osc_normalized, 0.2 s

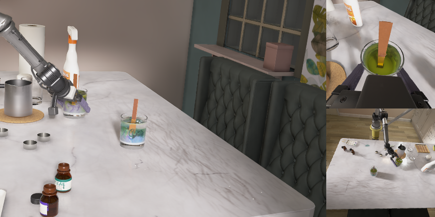R 444 459 42, 24 75 -62, 95 -31 0, 77. Camera 665 -1114 514, 5 96 -28, 100 -2 9

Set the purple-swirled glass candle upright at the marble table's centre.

[-0.003, 0.033, -0.053, 0.000, 0.000, 0.000, -0.66]
